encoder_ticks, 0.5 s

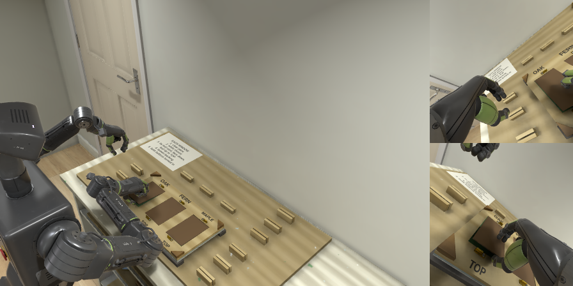R joints 46 -9 -80 93 -9 -98 75, 431 157 921, 29 -1 -96, 96 7 29, 38, tips 15 19 124, 24 72 125, 7 73 125, -10 41 63, -22 39 56. L joints 31 56 -12 120 51 -92 31, 465 330 1040, 1 1 -100, -100 1 -1, 22, tips 15 -29 124, 23 -66 125, 6 -67 126, -10 -40 66, -21 -39 59. Torso joints 468. Base. Camera -116 -915 1977, 55 61 -57, 74 -67 -2
2572,1949,1142,3109,1947,930,2896,38,15,19,124,24,72,125,7,73,125,-10,41,63,-22,39,56,2400,2686,1910,3415,2632,1003,2395,22,15,-29,124,23,-66,125,6,-67,126,-10,-40,66,-21,-39,59,468,0,0,2048

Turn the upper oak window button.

2633,1949,1141,3131,2073,886,2920,36,15,21,124,24,72,125,7,73,125,-10,41,66,-21,39,60,2401,2686,1910,3417,2632,1001,2396,24,15,-27,124,23,-66,125,6,-67,126,-10,-40,66,-21,-39,60,467,0,0,2048
